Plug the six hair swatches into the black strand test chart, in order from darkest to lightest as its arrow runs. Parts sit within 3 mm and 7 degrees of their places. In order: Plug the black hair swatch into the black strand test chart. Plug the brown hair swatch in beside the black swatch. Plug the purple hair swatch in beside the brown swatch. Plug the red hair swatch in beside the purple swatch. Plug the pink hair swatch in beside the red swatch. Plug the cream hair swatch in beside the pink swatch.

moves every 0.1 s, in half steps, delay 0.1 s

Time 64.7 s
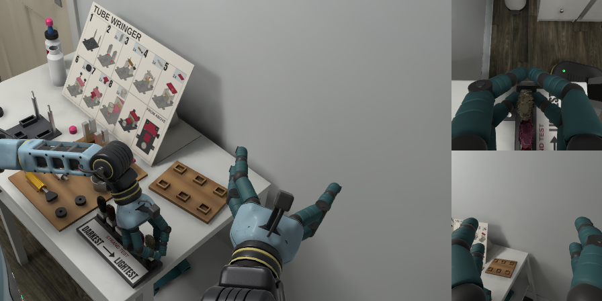C543 R528620364529507595594513470112t519434631i519566631m481566631r481434631e508666253 L479725405541583463432500427000t519507630i519494630m481486632r481514631e383694441

hold
hold
L498502501501500497500
L496504501503498497500
L496506499
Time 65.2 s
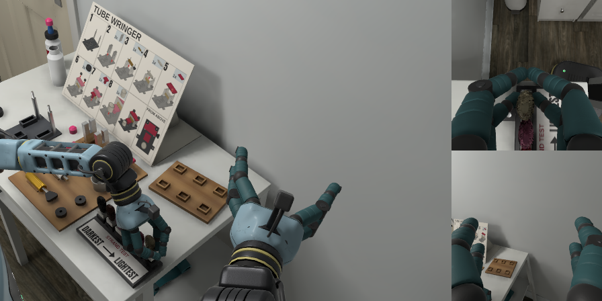C543 R528620364529507595594513470112t519434631i519566631m481566631r481434631e508666253 L479725405541583463432501426000t519507630i519494630m481486632r481514631e383694441

L496506499
L498508501
L498508501
L499508498
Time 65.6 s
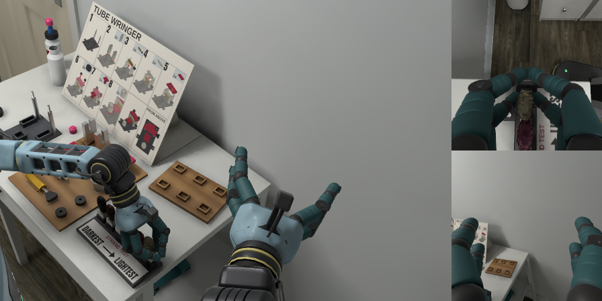C543 R528620364529507595594513470112t519434631i519566631m481566631r481434631e508666253 L478727405542583464433502426000t519507630i519494630m481486632r481514631e382694441

L499506498
L497504499
hold
hold
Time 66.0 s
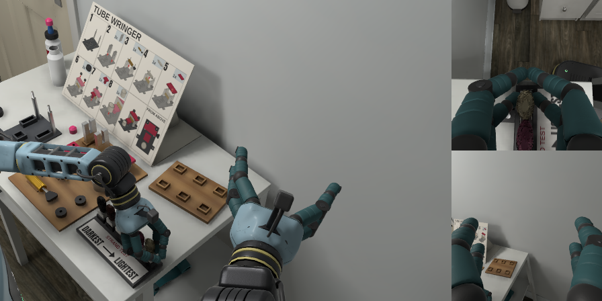C543 R528620364529507595594513470112t519434631i519566631m481566631r481434631e508666253 L479728405542583464433502426000t519507630i519494630m481486632r481514631e382694440

hold
L498504501
L498508501
L497510499
L497510499
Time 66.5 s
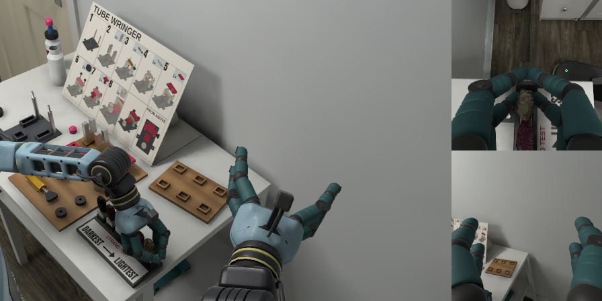C543 R528620364529507595594513470112t519434631i519566631m481566631r481434631e508666253 L479729405542583464433502426000t519507630i519494630m481486632r481514631e381695440

hold
L500504500i500502499
Lt500502500i500498500m500503498r500497499
L498502501t500509500i500491500m500498499r500503499
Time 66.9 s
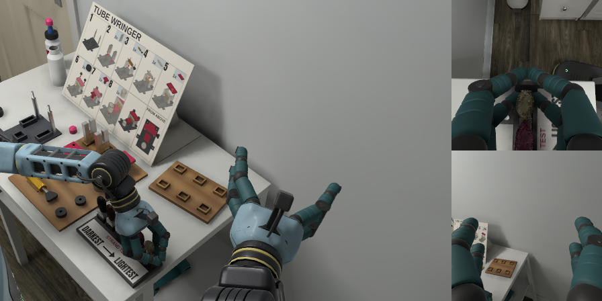C543 R528620364529507595594513470112t519434631i519566631m481566631r481434631e508666253 L478730405542583464433502426000t519507630i519494630m481486632r481514631e381695440

Lt500513501i500486501m500494500r500507500
Lt500511501m500494500r500507500
hold
Lr500502500
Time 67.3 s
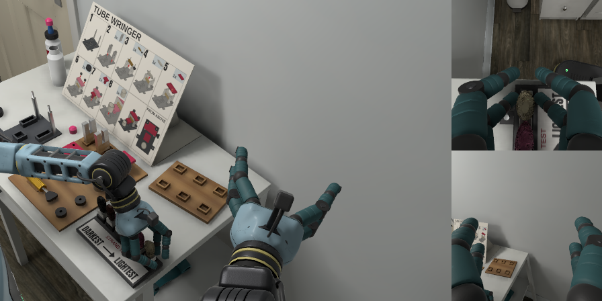C543 R528620364529507595594513470112t519434631i519566631m481566631r481434631e508666253 L479730405542583464433502426020t519519631i519482631m481481631r481519631e381695440

hold
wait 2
L499486498t500509500i500491500m500491500r500509500
L499470498
L498442501e515494508
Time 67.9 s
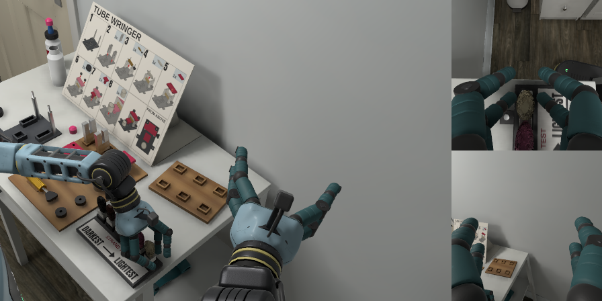C543 R528620364529507595594513470112t519434631i519566631m481566631r481434631e508666253 L479730405542583464433502426029t519523631i519478631m481477631r481523631e381695440

L498416501
L498396501
L494388502
L488388508
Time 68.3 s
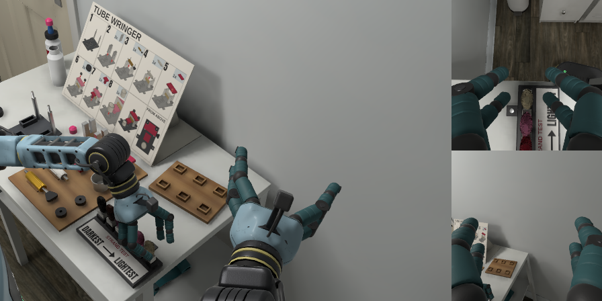C543 R528620364529507595594513470112t519434631i519566631m481566631r481434631e508666253 L479717405542583465433503426043t519530631i519471631m481470631r481530631e384693442

L480394515
L469412527e502470520
L461434534
L464460531
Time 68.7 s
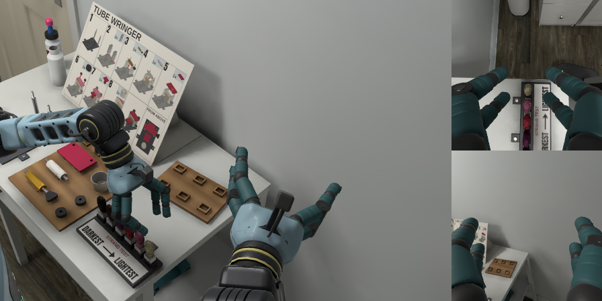C543 R528620364529507595594513470112t519434631i519566631m481566631r481434631e508666253 L476698408542583465433503426043t519530631i519470631m481470631r481530631e387687447

L472480524
L483492514
hold
hold
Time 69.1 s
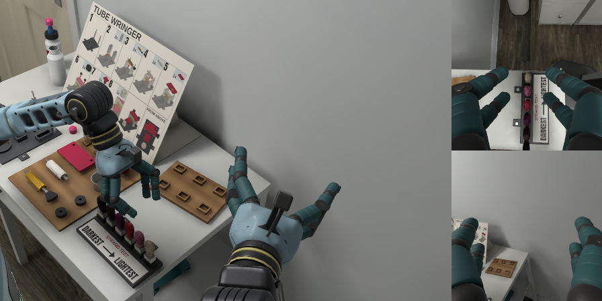C543 R528620364529507595594513470112t519434631i519566631m481566631r481434631e507666253 L471693412542583464433503426043t519530631i519470631m481470631r481530631e383684449

hold
hold
hold
hold
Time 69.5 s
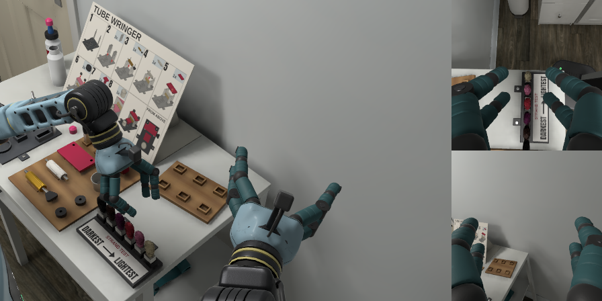C543 R528620364529507595594513470112t519434631i519566631m481566631r481434631e508666253 L470693412542583464433502426043t519530631i519470631m481470631r481530631e382684449

hold
hold
hold
hold
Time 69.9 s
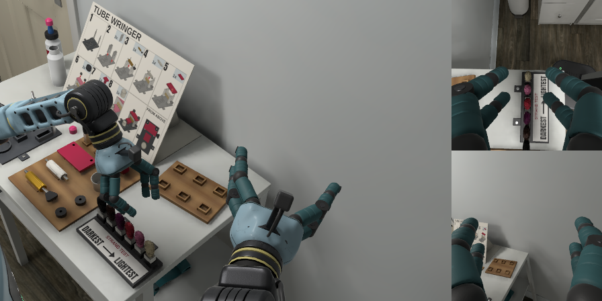C543 R528620364529507595594513470112t519434631i519566631m481566631r481434631e508666253 L470693412542583464433502426043t519530631i519470631m481470631r481530631e382684449

done
